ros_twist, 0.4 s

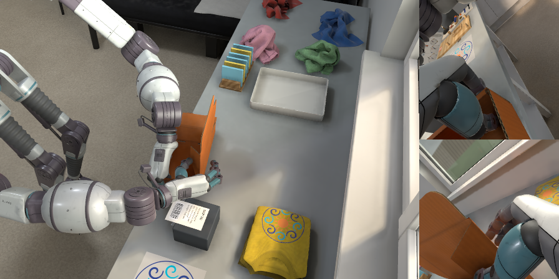R 809 -158 868, -9 93 -34, 100 9 -1, 55, tips 22 19 154, 30 94 154, 6 94 154. L 699 -202 755, 18 -1 -98, -9 100 -2, 4, tips 22 -44 153, 29 -68 154, 6 -69 154. Base. Camera 1067 -850 1830, -21 63 -75, 95 32 0

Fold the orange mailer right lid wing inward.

right_twist: {linear: {x: -0.014, y: 0.002, z: -0.001}, angular: {x: 0.00, y: 0.00, z: 0.00}}
right_gripper: {position: 0.042}
right_thumb: {thumb_x: -0.002, thumb_y: 0.000, thumb_z: -0.003}
right_index: {index_x: 0.000, index_y: -0.036, index_z: 0.000}
right_middle: {middle_x: 0.000, middle_y: -0.034, middle_z: 0.000}
left_twist: {linear: {x: 0.000, y: 0.000, z: 0.000}, angular: {x: 0.00, y: 0.00, z: 0.00}}
left_gripper: {position: 0.000}
left_thumb: {thumb_x: 0.000, thumb_y: 0.000, thumb_z: 0.000}
left_index: {index_x: 0.000, index_y: 0.000, index_z: 0.000}
left_middle: {middle_x: 0.000, middle_y: 0.000, middle_z: 0.000}
cmd_vel: {linear: {x: 0.000, y: 0.000}, angular: {z: 0.000}}
